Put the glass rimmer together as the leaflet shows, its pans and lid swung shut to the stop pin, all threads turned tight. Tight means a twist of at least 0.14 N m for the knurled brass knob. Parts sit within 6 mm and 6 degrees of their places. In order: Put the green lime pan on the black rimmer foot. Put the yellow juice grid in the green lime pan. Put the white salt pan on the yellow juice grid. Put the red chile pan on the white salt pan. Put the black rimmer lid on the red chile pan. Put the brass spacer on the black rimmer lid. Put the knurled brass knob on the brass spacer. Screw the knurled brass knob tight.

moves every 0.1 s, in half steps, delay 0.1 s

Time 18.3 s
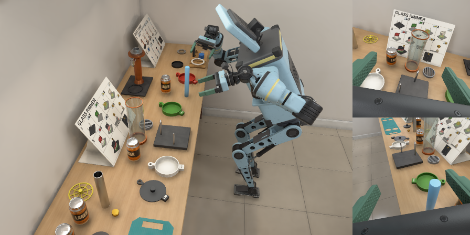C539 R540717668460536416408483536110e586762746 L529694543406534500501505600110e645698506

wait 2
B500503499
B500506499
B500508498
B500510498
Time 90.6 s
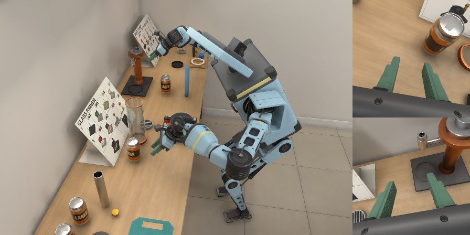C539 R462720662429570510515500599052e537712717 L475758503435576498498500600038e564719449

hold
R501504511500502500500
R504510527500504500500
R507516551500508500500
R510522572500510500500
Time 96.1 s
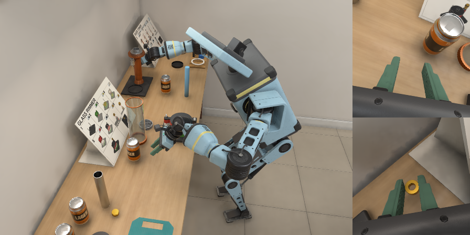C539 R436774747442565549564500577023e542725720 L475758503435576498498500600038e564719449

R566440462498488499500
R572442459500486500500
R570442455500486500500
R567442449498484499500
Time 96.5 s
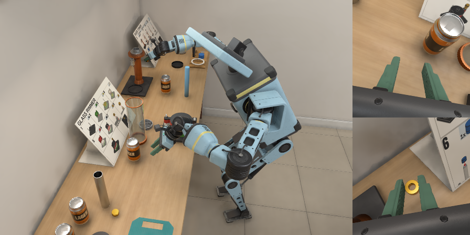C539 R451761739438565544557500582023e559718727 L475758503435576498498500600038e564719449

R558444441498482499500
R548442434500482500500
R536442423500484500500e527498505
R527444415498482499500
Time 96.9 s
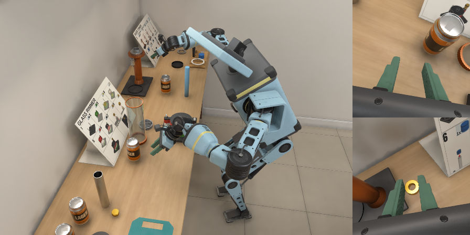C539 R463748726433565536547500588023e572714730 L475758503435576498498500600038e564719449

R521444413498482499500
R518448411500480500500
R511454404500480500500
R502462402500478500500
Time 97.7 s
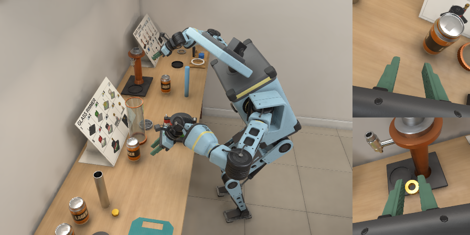C539 R466731685425565513517500599023e564714729 L475758503435576498498501600038e564719449

R477488391500472500500e427502478
R478490393500472500500e428498473
R480488394500474500500e428498468
R480488394500474500500e426498461
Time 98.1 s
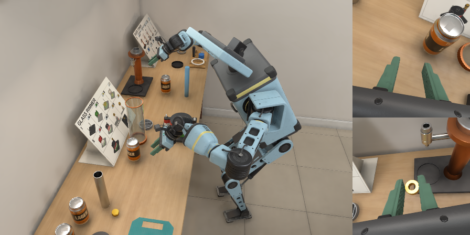C539 R461729661425566497496500600023e548715723 L475758503435576498498501600038e564719449

R478488393500472500500
R480490394500472500500
R482490406500476500500
R487492423499480502500
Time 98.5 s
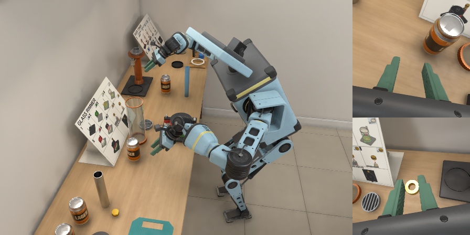C539 R457727638427566482476500597023e532715714 L475758503435576498498501600038e564719449

R491494445499486502500
R494496466500492500500
R497496485500496500500
R500500494
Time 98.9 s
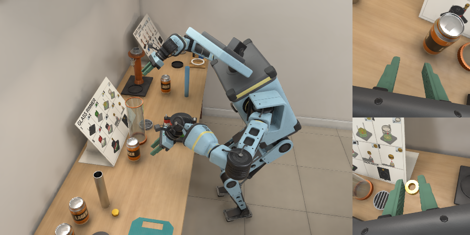C539 R455726628429566476467500595023e525715708 L475758503435576498498501600038e564719449

hold
hold
hold
B498503497
B494509491
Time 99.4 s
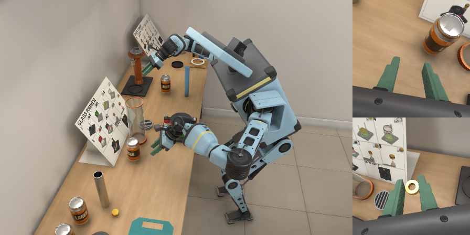C539 R455726627429566475467500594023e524715707 L475758503435576498498500600038e564719449

B490516484
B487521479
B484526474
B482530470
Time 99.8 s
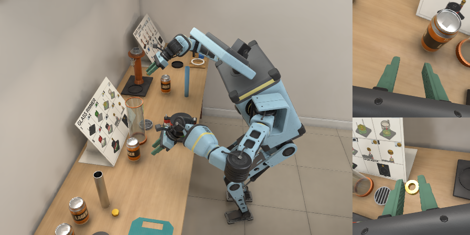C539 R463726629428566479472500596023e534715705 L476758504435576501503501600038e563719446

B480533467
R501498498 B479535465
B479537464
B479536464
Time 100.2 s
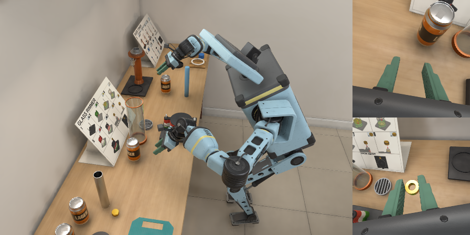C539 R479726631426566486482500598023e556715700 L479758505436576508513501599038e560719438

B480534466
B481531469
B484527473
B486523477
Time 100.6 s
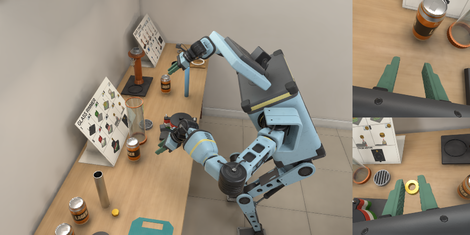C539 R494726630425566494492500600023e579715691 L482758505437576514523500597038e555719431

B489518482
B493511488
B497505495
hold
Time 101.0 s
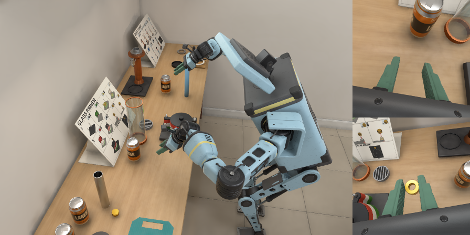C539 R502725630424566498497500600023e591715686 L483758505437576518527500596038e553719427

hold
hold
hold
R499504489500498500500
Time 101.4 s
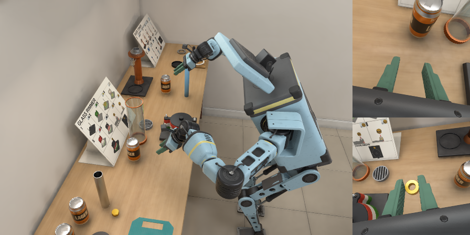C539 R501726630425566497497500600023e591715686 L483758505438576517527500596038e553719427

R498512475
R495524451500494500500
R492532433500492500500
R490540416500490500500
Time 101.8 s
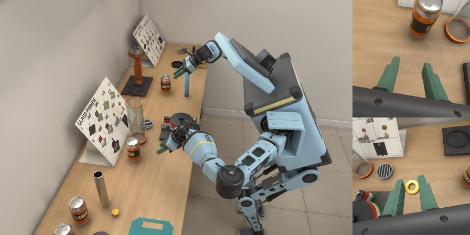C539 R501729622425566495493500600023e588716684 L483758505437576517527501596038e553719427

R489544404500488500500e445518463
R490546397500486500500e441516455
R490546397500486500500e442520451
R489548399500486500500e443524446
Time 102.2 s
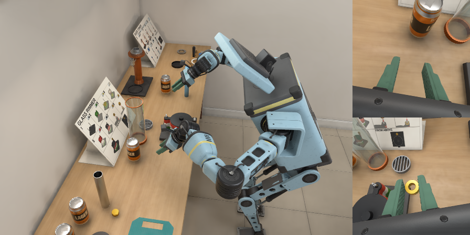C539 R499739602426566488484500599023e576720676 L483758505437576517527501596038e553719427

R489548402500488500500e446526443
R491542411500490500500e455524448
R494534424502490501500e464518453
R496524446500492500500
